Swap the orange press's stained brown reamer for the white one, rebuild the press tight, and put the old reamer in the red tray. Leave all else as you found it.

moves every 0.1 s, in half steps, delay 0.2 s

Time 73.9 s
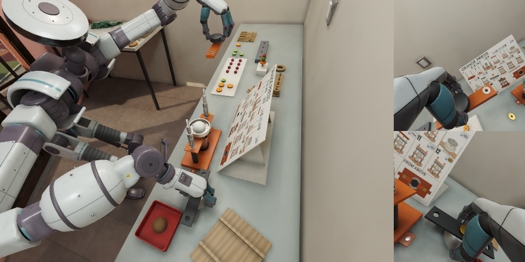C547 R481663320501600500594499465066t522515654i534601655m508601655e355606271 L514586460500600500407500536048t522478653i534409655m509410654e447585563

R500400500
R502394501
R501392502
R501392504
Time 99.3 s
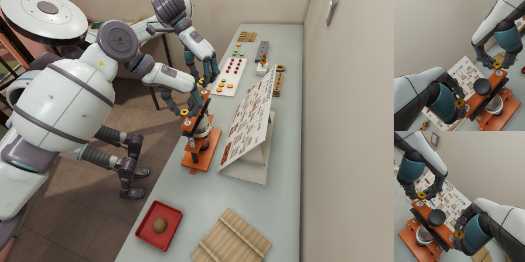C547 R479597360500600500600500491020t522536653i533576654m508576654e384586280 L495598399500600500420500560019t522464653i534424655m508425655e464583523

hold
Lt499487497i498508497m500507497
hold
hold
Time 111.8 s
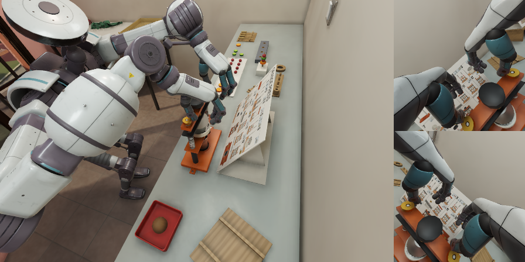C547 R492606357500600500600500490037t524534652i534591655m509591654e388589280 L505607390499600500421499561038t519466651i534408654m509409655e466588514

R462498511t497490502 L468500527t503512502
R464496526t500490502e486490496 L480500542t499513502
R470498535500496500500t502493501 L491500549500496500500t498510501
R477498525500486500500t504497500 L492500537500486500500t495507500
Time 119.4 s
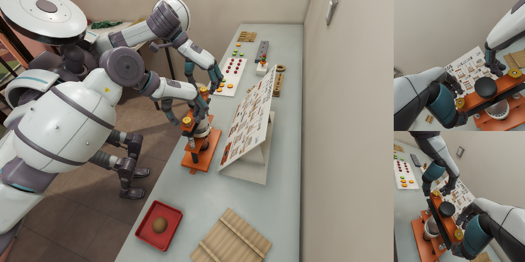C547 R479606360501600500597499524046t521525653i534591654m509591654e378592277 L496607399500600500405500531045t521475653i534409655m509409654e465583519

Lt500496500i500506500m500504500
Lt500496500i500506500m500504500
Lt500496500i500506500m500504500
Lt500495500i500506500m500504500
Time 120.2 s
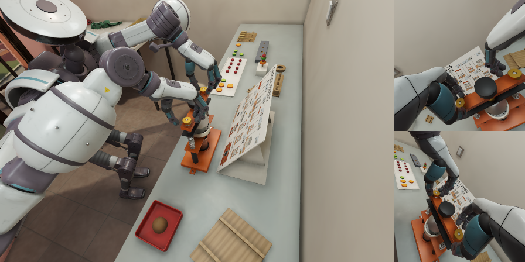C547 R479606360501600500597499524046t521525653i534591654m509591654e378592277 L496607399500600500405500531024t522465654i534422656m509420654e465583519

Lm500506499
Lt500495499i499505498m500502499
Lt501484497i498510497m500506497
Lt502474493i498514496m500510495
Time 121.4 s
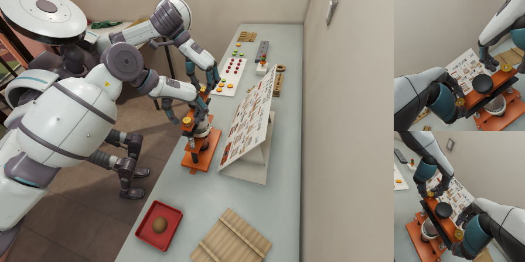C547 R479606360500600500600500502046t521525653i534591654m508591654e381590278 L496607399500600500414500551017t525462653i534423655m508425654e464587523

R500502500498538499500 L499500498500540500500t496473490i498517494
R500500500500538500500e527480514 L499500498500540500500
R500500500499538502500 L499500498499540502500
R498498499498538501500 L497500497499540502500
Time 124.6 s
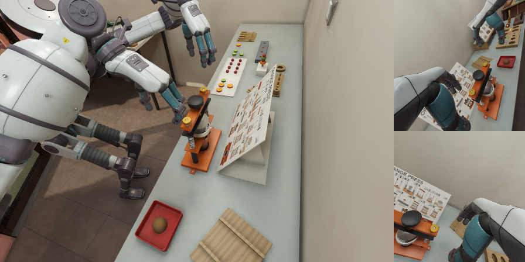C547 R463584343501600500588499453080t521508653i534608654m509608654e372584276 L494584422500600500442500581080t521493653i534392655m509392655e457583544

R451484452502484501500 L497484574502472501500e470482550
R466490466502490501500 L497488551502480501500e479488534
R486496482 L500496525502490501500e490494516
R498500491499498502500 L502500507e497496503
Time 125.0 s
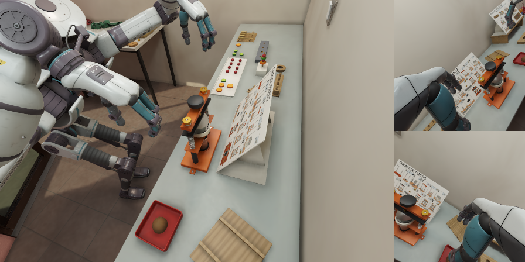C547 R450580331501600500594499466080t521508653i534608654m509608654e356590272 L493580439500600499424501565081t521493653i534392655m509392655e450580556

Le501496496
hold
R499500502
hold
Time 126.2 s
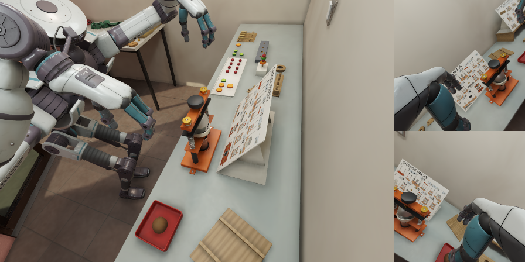C547 R449580330500600500595500467080t521508653i534608654m509608654e356591272 L493580441500600500423500563081t521493653i534392655m509392655e450580557

hold
hold
hold
hold
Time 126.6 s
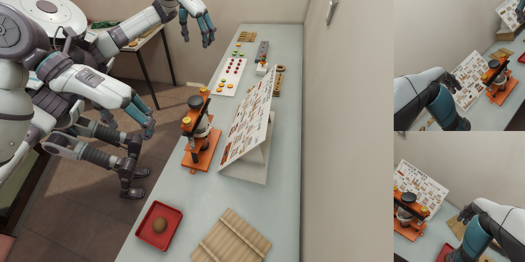C547 R449580330500600500595500467080t521508653i534608654m509608654e356591272 L493580441500600500423500563081t521493653i534392655m509392655e450580557

done
